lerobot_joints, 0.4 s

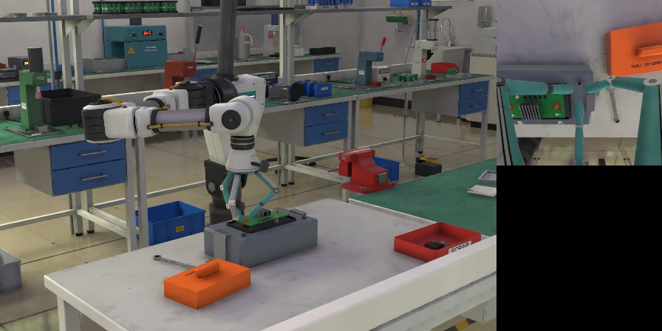R joints 98 81 -87 109 -88 95 -24, 438 -379 109, 0 1 -100, -60 -80 0, 25, tips 0 -18 168, 16 9 168, -17 10 168. Torso joints 280. Base. Camera 1605 -1598 671, -67 71 -23, 73 68 -1
{"j1.pos": 97.6, "j2.pos": 80.6, "j3.pos": -87.0, "j4.pos": 109.5, "j5.pos": -87.9, "j6.pos": 94.7, "j7.pos": -24.2, "grip.pos": 14, "thumb_x.pos": 0.0, "thumb_y.pos": -18.0, "thumb_z.pos": 167.6, "index_x.pos": 15.8, "index_y.pos": 9.1, "index_z.pos": 167.5, "middle_x.pos": -17.5, "middle_y.pos": 10.2, "middle_z.pos": 167.6, "t1.pos": 280.3, "forward.pos": 0.0, "left.pos": 0.0, "turn_left.pos": 0.0}

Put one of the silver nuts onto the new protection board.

{"j1.pos": 95.1, "j2.pos": 80.8, "j3.pos": -88.0, "j4.pos": 109.8, "j5.pos": -89.5, "j6.pos": 91.5, "j7.pos": -24.3, "grip.pos": 12, "thumb_x.pos": 0.0, "thumb_y.pos": -17.0, "thumb_z.pos": 167.6, "index_x.pos": 14.8, "index_y.pos": 9.1, "index_z.pos": 167.5, "middle_x.pos": -15.5, "middle_y.pos": 8.2, "middle_z.pos": 167.6, "t1.pos": 280.3, "forward.pos": 0.1, "left.pos": -0.2, "turn_left.pos": 0.0}
